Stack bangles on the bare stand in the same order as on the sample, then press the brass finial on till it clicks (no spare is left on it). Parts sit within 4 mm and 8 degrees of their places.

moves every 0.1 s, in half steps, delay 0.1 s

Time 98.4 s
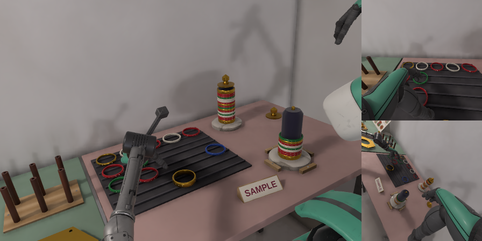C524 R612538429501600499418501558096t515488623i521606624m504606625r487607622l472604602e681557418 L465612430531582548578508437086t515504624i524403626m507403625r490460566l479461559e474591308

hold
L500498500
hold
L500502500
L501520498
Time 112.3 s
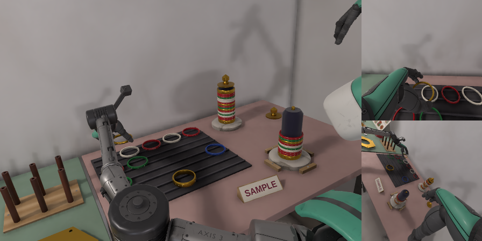C524 R612538429501600499418501558096t515488623i521606624m504606625r487607622l472604602e681557419 L444601454532582547575509434065t518486626i524403626m503409626r490460566l479461559e476585337

L603456488500520500500e498484479
L605460489498520499500e500480485
L607462488499522498500
L606466489501524498500
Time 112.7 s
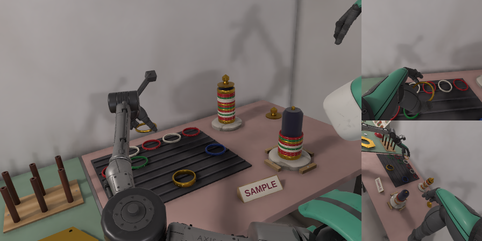C524 R612538429501600499418501558096t515488623i521606624m504606625r487607622l472604602e681557419 L466592452538582543565509425065t518486626i524403626m503409626r490460566l479461559e475582332

L606468489501524498500
L606472489498524499500
L607472488500524500500e502486509
L608474490500524500500e506484510
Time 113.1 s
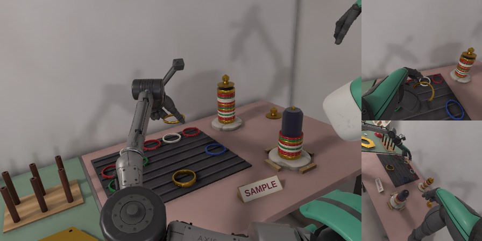C524 R612538429501600499418501558096t515488623i521606624m504606625r487607622l472604602e681557419 L489586449545582536552509415065t518486626i524403626m503409626r490460566l479461559e475580332

L608476490501524498500e507484512
L608480490499524498500
L607482488498524499500
L609482488500522500500
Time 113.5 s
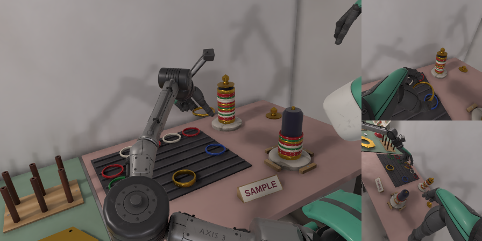C524 R612538429501600499418501558096t515488623i521606624m504606625r487607622l472604602e681558419 L512581447550582527537508407065t518486626i524403626m503409626r490460566l479461559e477577335

L608484490501522498500
L610486491501522498500e514482531
L608488490500520500500e518478534
L609490488500518500500e520478534
